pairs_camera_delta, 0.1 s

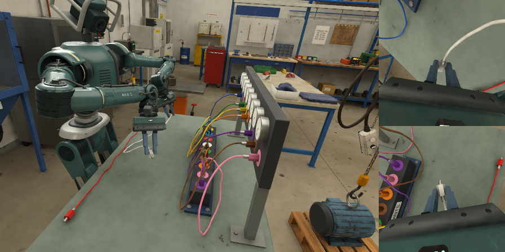R -137 89 767, 7 99 -10, -92 3 -38, 19. L -107 -66 1226, 27 80 53, -90 40 -15, 19. Base. Camera 562, 7 -90 -42

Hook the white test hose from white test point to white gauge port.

R: position x=+37 y=-23 z=+0 rotation rx=+1.2 ry=-7.1 rz=-3.5 grip=-19 | L: position x=+19 y=+13 z=-61 rotation rx=-7.7 ry=-2.9 rz=-7.0 grip=-19 | base forward=+0 left=+0 turn_left=+0.0
